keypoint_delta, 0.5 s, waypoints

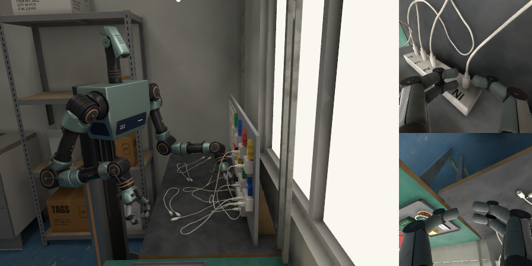R -253 647 1033, 34 93 -15, 41 0 91, 22, tips 0 -20 130, 12 19 130, -12 19 131. L 139 690 1358, 25 78 -57, 0 59 81, 22, tips 0 20 129, 12 -19 131, -12 -19 130. Base. Camera 740, -1 27 96, 100 3 0

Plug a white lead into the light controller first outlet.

R500500500497500496501500504t500500500i500500500m500500500 L325463525492500497492506504t500501500i500500500m500500500 B500500500
